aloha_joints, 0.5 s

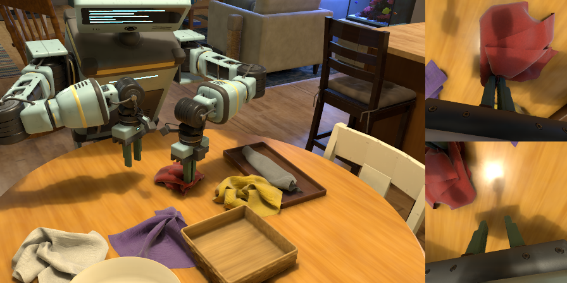R joints 121 33 -79 118 91 -99 54, 438 -109 91, 1 0 -100, 52 -86 0, 32. L joints 126 15 -92 87 92 -88 -88, 535 26 47, 0 -1 -100, -34 94 -1, 6. Torso joints 293. Base. Camera 1450 -469 717, -75 47 -47, 51 86 5
[2.194, 0.265, -1.611, 1.522, 1.598, -1.533, -1.543, 0.06, 2.111, 0.573, -1.374, 2.055, 1.595, -1.736, 0.936, 0.29, 0.293, 0.000, 0.000, 0.000]

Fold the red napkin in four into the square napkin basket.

[2.196, 0.266, -1.610, 1.524, 1.599, -1.534, -1.543, 0.05, 2.115, 0.306, -1.424, 1.987, 1.566, -1.712, 1.097, 0.29, 0.292, 0.000, 0.000, 0.000]
